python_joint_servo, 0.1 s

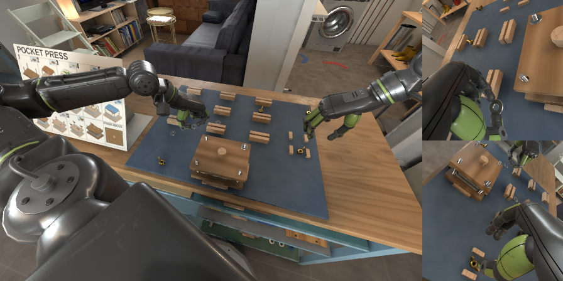R joints 88 17 -73 67 114 -87 -61, 503 -7 147, 1 -1 -100, -38 93 -1, 37, tips 16 21 124, 23 73 126, 6 72 125, -10 41 66, -22 39 59. L joints 92 99 -93 130 88 -51 3, 362 331 83, 3 -3 -100, -87 49 -4, 11, tips 17 -25 107, 19 -57 109, 6 -45 65, -10 -42 57, -22 -41 52. Torso joints 319. Base. Head 38 50. Camera 82 49 483, 51 39 -77, 61 -79 0
right.servo_j([1.541, 0.303, -1.271, 1.162, 1.990, -1.520, -1.067])
right.gripper.move(0.037)
right.move_thumb(0.016, 0.021, 0.124)
right.move_index(0.023, 0.073, 0.126)
right.move_middle(0.006, 0.072, 0.125)
right.move_ring(-0.010, 0.041, 0.066)
right.move_little(-0.022, 0.039, 0.059)
left.servo_j([1.614, 1.720, -1.617, 2.273, 1.542, -0.889, 0.046])
left.gripper.move(0.011)
left.move_thumb(0.017, -0.025, 0.107)
left.move_index(0.019, -0.057, 0.109)
left.move_middle(0.006, -0.045, 0.065)
left.move_ring(-0.010, -0.042, 0.057)
left.move_little(-0.022, -0.041, 0.052)
torso.move(0.319)
base.move(0.000, 0.000, 0.000)
head.move(0.657, 0.878)

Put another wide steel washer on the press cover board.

right.move_little(-0.021, 0.039, 0.059)
left.servo_j([1.627, 1.673, -1.587, 2.252, 1.679, -0.929, -0.120])
left.gripper.move(0.000)
left.move_thumb(0.018, -0.026, 0.105)
left.move_index(0.020, -0.053, 0.106)
left.move_ring(-0.011, -0.042, 0.057)
left.move_little(-0.021, -0.041, 0.052)
